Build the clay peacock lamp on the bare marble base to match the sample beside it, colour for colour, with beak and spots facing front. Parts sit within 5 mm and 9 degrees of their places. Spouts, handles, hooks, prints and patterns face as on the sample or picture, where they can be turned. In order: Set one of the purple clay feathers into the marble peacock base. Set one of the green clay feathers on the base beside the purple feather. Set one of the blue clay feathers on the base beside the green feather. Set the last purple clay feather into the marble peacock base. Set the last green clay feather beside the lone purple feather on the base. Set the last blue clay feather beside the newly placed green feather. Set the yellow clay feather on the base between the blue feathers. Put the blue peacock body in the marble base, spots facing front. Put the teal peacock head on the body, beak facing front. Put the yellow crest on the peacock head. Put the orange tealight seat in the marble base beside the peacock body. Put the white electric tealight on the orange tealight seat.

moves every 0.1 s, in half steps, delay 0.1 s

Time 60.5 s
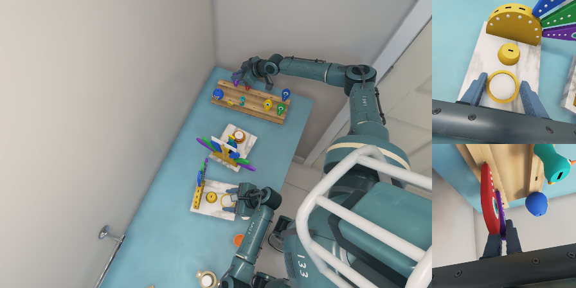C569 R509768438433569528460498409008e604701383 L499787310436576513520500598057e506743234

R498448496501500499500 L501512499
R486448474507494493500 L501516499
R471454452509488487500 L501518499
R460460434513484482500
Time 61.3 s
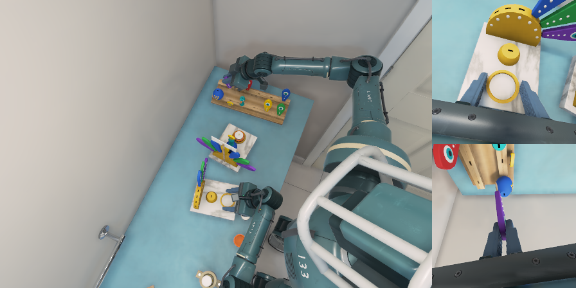C569 R499749418442576528476516404008e602695385 L499787310435575513519500598057e506743234

R452466416517478481500
R453472412516478479500
R457480407516478479500
R460488404515476484500
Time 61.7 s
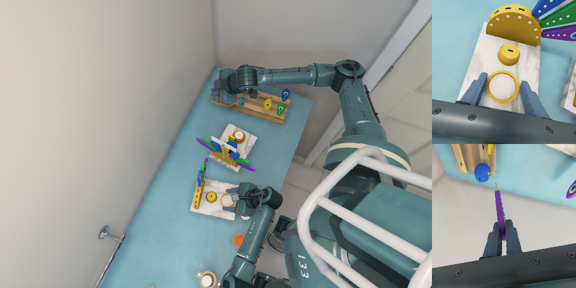C569 R488742399450581530496532405008e590701385 L499787310435574513519500598057e506743234

R464494403513476485500
R465502401513476485500
R467508400512474487500
R470510400511474488500
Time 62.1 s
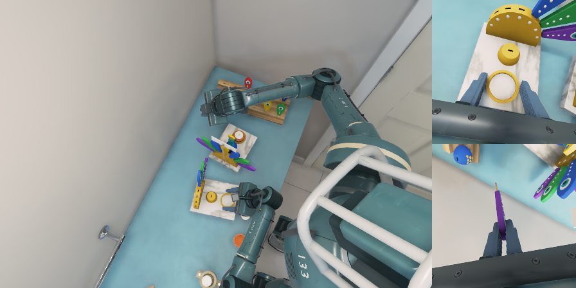C569 R479740377455584530517541411008e575707382 L499787311435574513519500598057e506743234

R470510400511474488500e429514474
R470510400511474488500e423510468
R470510400511476488500
R470510400509476487500
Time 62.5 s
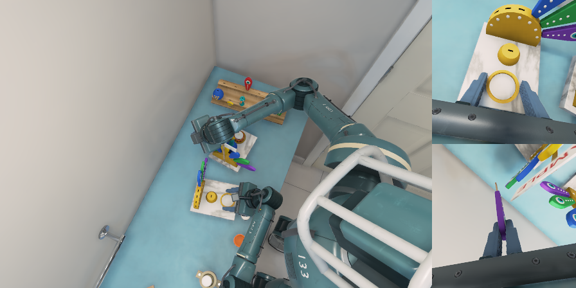C569 R472743354457585529538546420008e559711376 L499787311435574513519500598057e506743234

R470510400512474487500
R470510400512474487500
R470510400511476488500
R470510400511476488500
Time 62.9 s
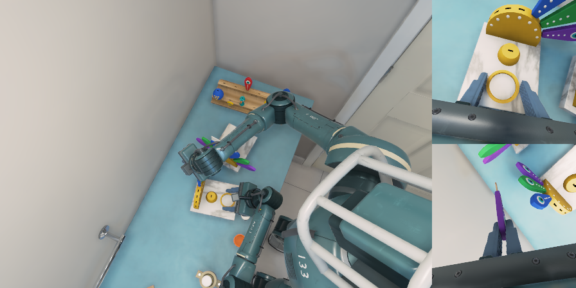C569 R466745331460587528558548434008e542713365 L499787311435574513519500598057e506744234

R471512398511474488500
R472514399511474485500
R477518401510474482500
R489526411510476477500
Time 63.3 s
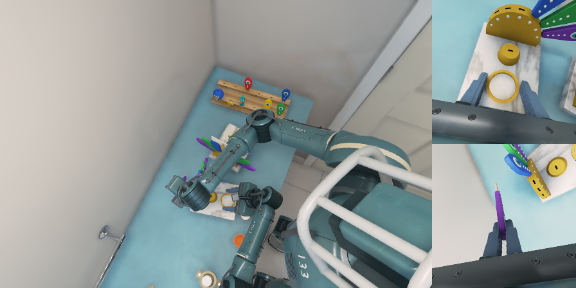C569 R459747308464589529574546451008e527712349 L499787311435574513519500598057e506744234

R499534424509478473500
R510542441508482470500
R519546458508486467500
R527548468505488464500
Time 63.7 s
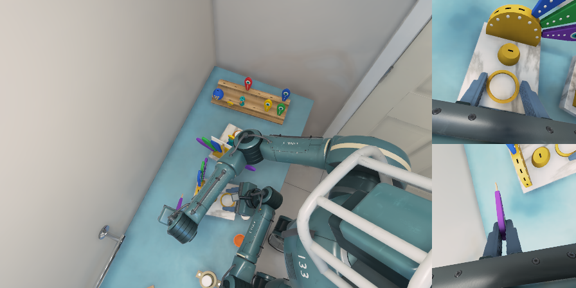C569 R459755291477593530589532467008e518711332 L499787311435574513519500598057e506744234

R530548473505488464500
R529548477505490467500
R523544480504492471500
R515538487503494481500
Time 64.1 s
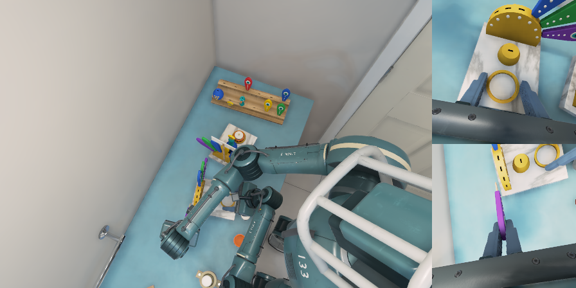C569 R465765284500594534597509476008e516713321 L499787311435574513519500598057e506744234

R507530495502498491500
R501516499500500497500
hold
hold
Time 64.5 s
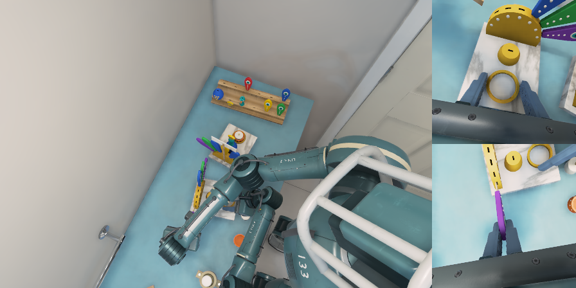C569 R467772282508593535598500479008e516714315 L499787311435575513519500598057e506744234

hold
hold
hold
R497502503
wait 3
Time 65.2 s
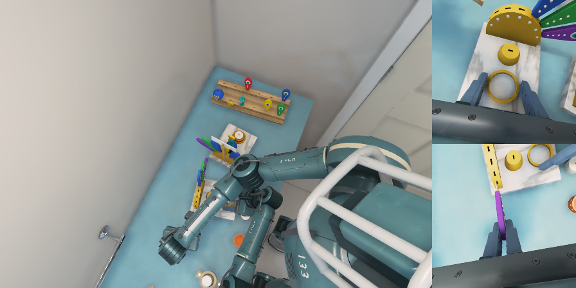C569 R467772283508593535598500479008e516714315 L499787311435575513519500598057e506744234

R500510503
R500520506
R500524508497500500500
R502524510
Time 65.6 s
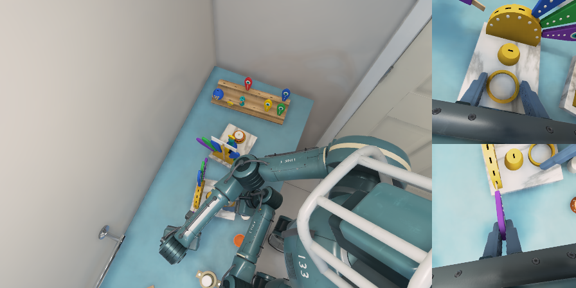C569 R467774283508593535598500479008e517715315 L499787311435575513519499598057e506744234

R503516511
R502510513
R502510518
R504510522
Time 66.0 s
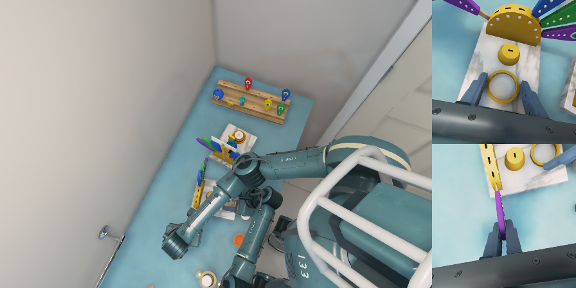C569 R468777286507594534598500479008e518717318 L499787311435575513519499598057e506744234

R504514525e504500522
R504516525
R504514520
hold
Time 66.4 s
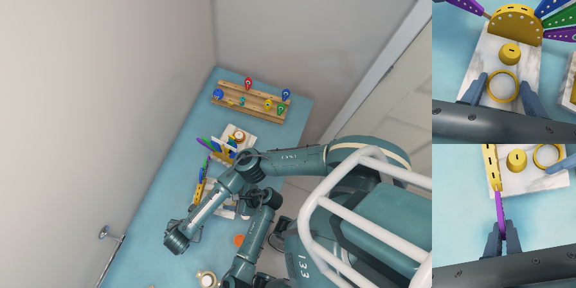C569 R468778289507594534598501479008e518716321 L500787312436575516522498598057e506743234

hold
hold
R504512514
R504514520
R505516521
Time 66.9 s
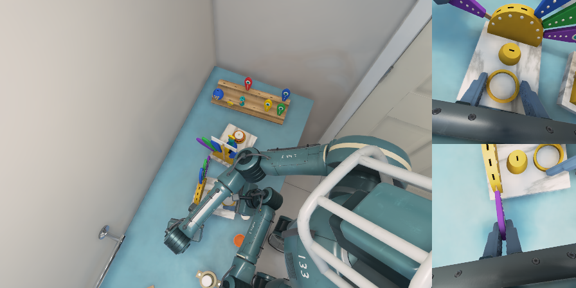C569 R469779290507594535598501480008e519717322 L500787312436575516522498598057e506743234

R505518521
R507518519
hold
hold
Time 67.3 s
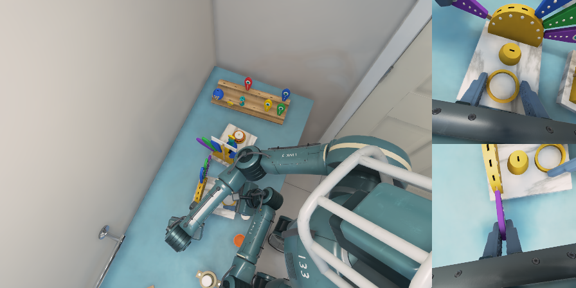C569 R469779291506594534598501479008e519717323 L500787312436575516523498597057e506743234

R505516518
R507518522
R507520525
R508520524
hold
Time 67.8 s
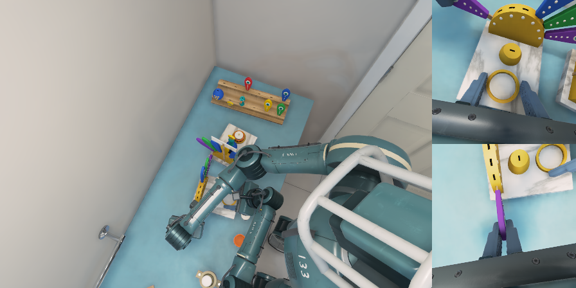C569 R469779292506594534598501479009e520717324 L501787312436575517524498597057e506743234

R508518521
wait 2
R508520524
R511520526
R511520526
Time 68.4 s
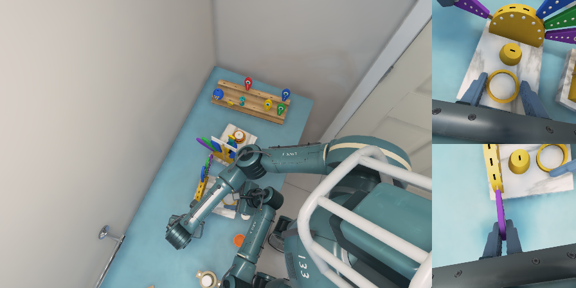C569 R469780292506594533598501479009e520718325 L501787312437575517524498597057e506743234

R510520522501500496500
hold
hold
R508516518
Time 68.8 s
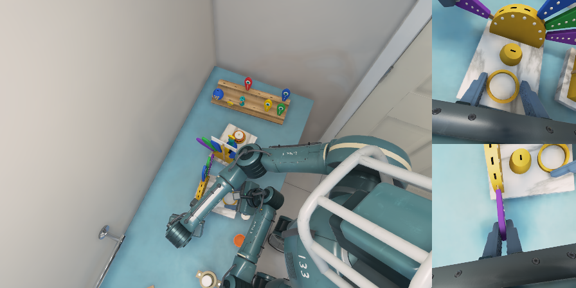C569 R469780293506594533598501478009e520718325 L501787313437576517524498597057e506743234

R505514513500504497500
R500510508500506497500
R497508503500506497500
R496504499499506499500
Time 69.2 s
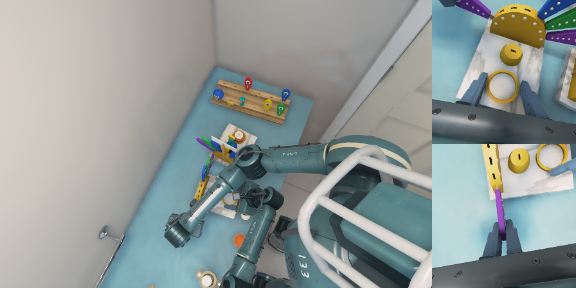C569 R469780293508594533597501475009e520718324 L501787312436575517523498597057e506743234

R496500496499506499500
R495498493
R495496493500504500500
R497496494
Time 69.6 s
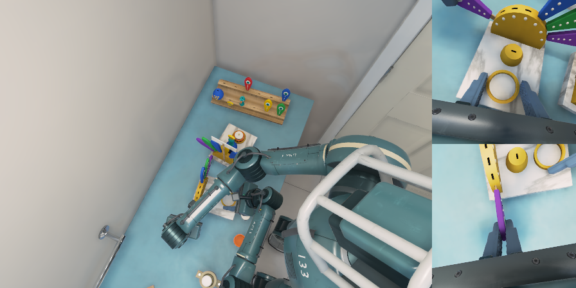C569 R467780291509594532596500472008e519717322 L500787311436575514521499598057e506743234

hold
hold
R500498500501502499500
R499498501499504499500
R497498503499504499500
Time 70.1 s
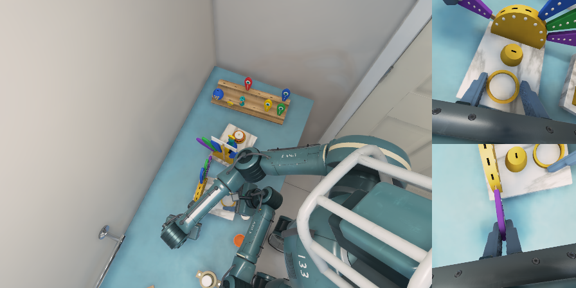C569 R467780291509595531596500471008e519717322 L500787311435575514520499598056e506743234

R499498504497504497500
R497498506497504497500
R499500507499504499500
R502504513
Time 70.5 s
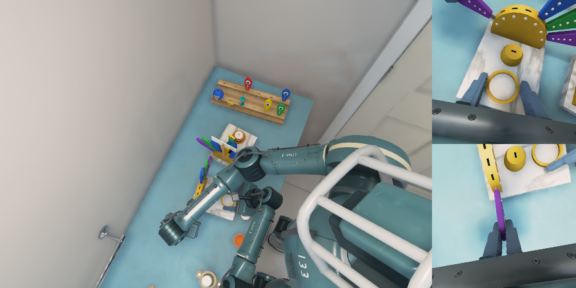C569 R466779291511596527595499468008e519717322 L500787311435575514520499598056e506743234

R504506517
R505508518
R505510518
hold
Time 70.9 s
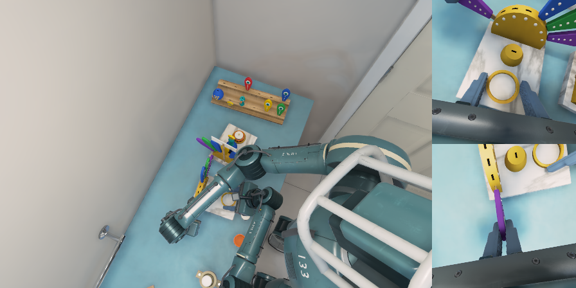C569 R467779293510596527595499468008e519717324 L500787311436575515522499598057e506743234

hold
hold
L494520489499492499500
R501508511501504499500 L492522490
L490526491499492499500
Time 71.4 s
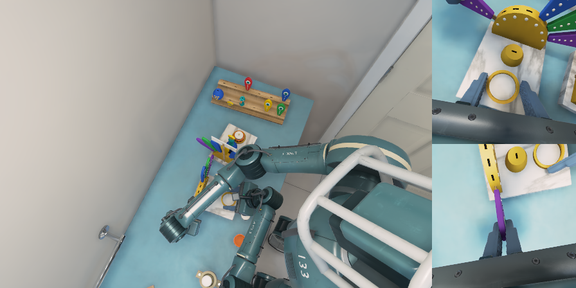C569 R467779293510596527595499468008e520717324 L500787311435575515521499598056e506743234

R501506511500506497500 L490530491497490497500
R501506511
R501506511501506499500
R502508515501506499500
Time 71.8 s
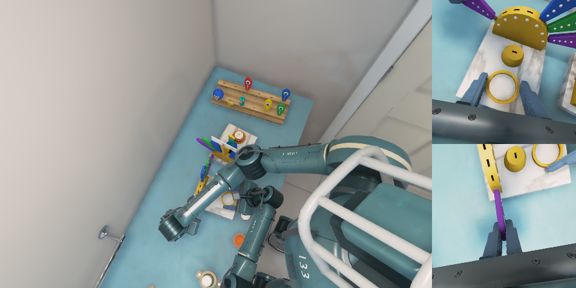C569 R467779293511596527594499466008e519717324 L500787312434574514520499598056e507743235

R504510517
R505512521
R505512521
R505510518
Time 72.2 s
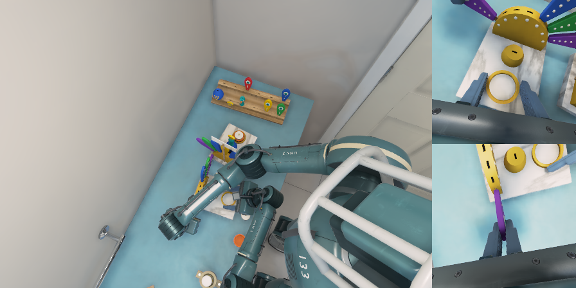C569 R467780295511596526594499465008e520717325 L500787312434574514520499598056e507743235

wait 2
R503508511
R502506507
R500506503
R499504501501502499519
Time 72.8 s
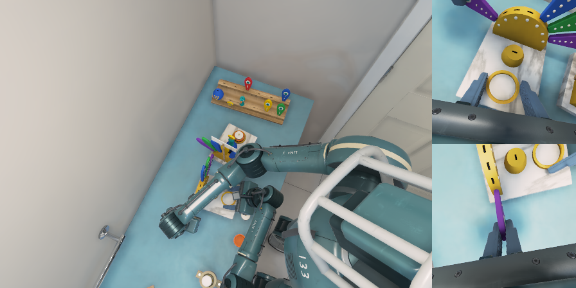C569 R467780295511596526594499465008e520717325 L500787312434574514520499598056e507743235

hold
hold
R500502500
hold
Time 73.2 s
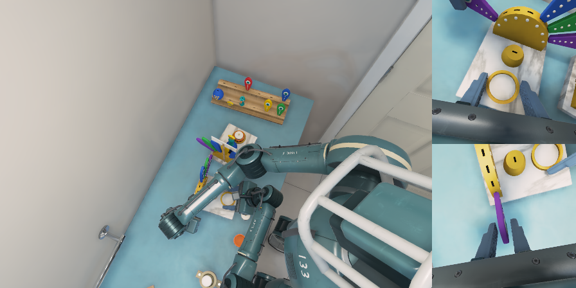C569 R467780295512596527593499464027e520717325 L499787312434574513518499598056e507743235

hold
hold
R497488500
R497472500
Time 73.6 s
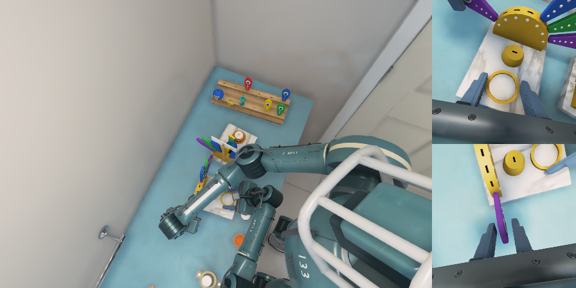C569 R467779295512596527593499464027e520717325 L499787312434574513518499598056e507743235

R500450503500502500500
R503434508500504503500e493476531
R518434527499510513500e504470571
R535442548497518521500e519464604
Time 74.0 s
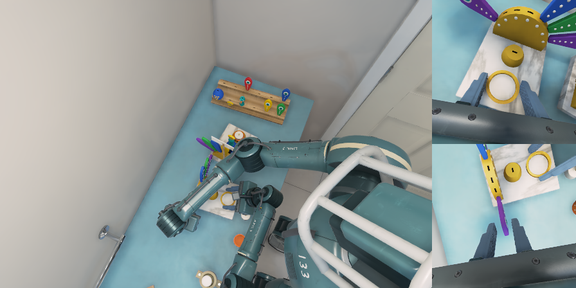C569 R468767296510596526592501462027e519714329 L499787312434574513518499598056e507743235

R544450559496522526500e528452615
R547452561497524527500e535446607
R547452561497524524500e546458595
R545452560496524526500e555476582
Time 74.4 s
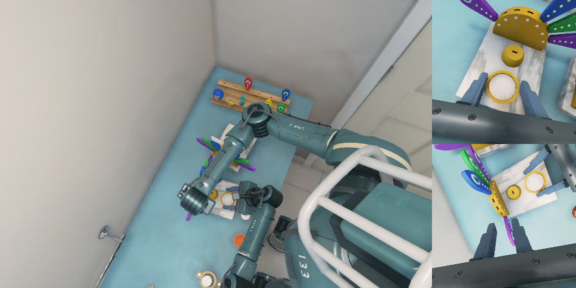C569 R478755308494597524583519447027e525704352 L499787312434574513518499598056e507743235

R547454561496526526500
R549454566497526524500
R552456568495526523500
R556460572494528519500
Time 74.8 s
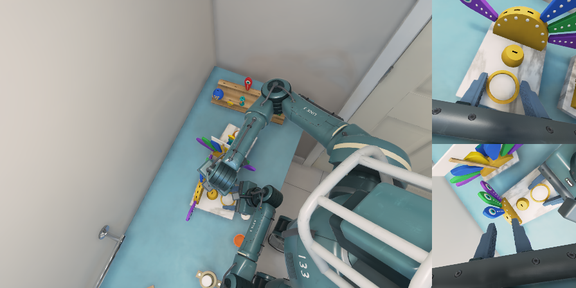C569 R489744322479595524566532432027e539700369 L499787312434574513518499598056e507743235

R560468576492528512500
R563474576490528508500
R563478576490528505500
R565482577490528502500
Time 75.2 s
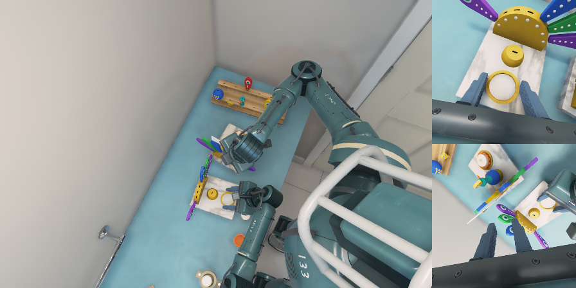C569 R503737339475594523546533418027e560696382 L499787312434574513518499598056e507743235

R566486576489528501500
R566486576489530501500
R566488576489530501500
R565494577487528502500
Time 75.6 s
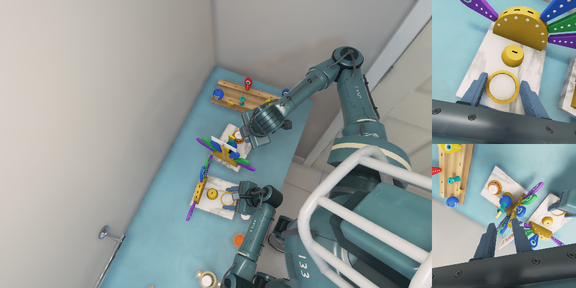C569 R520733357478596520523525406027e594686388 L499787312434574513518499598056e507743235

R566506576487528505500
R563518576487530505500
R560532573488530508500
R557542571488530511500
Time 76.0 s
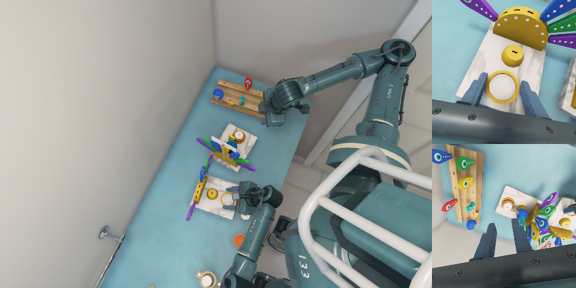C569 R533735372478596516504517402027e615677383 L499787312434574513518499598056e507743235

R556550567488528511500 L494524489
R553556564489528512500e548468465 L494516489
R553558564489528512500 L495508490
R551556563489526512500 L497500492
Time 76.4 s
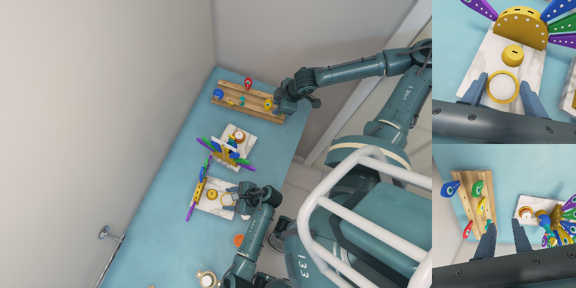C569 R546746387472595513481508402027e630667374 L499787311435575512518499598056e507743235

R547554559489524512500 L494496489499496499500
R539550549492522512500 L489494488499494499500
R523542531496514507500 L488494486500492500500
R508530512 L491494489499494501500
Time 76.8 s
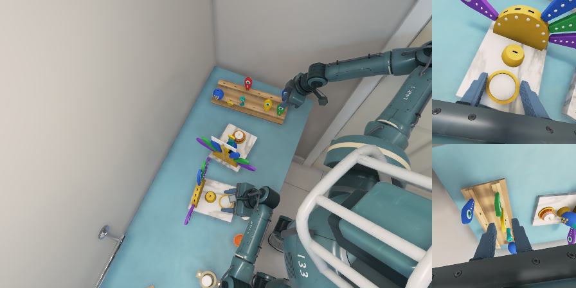C569 R556758399466593512464499407027e633664371 L497787309436576510515500599056e506743234

R500516503 L495496493
hold
hold
hold
hold
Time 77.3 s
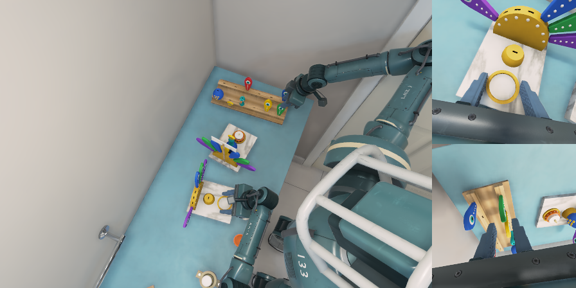C569 R556761400466593512463499407027e632665372 L496787308435576509513500599056e505743233

hold
hold
R500500497
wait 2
R501502501
hold
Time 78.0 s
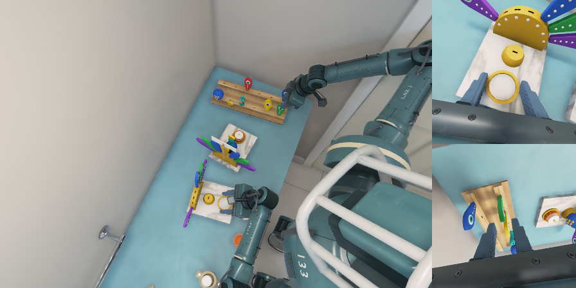C569 R556760400466593512463499407027e632665372 L496787308435576509513500599056e505743233

R497510503
R495522506
R493534505
R493542505
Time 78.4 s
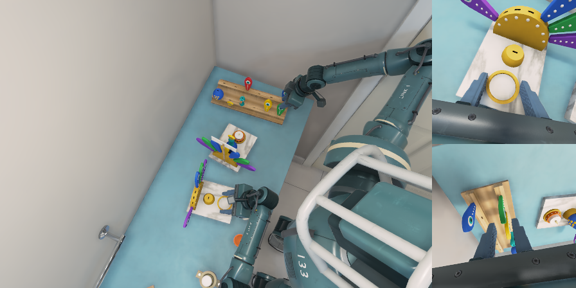C569 R556763401466593512463499407027e630666373 L496787308435576509513500599056e505743233

R494538503
R496528502
R497514500
hold
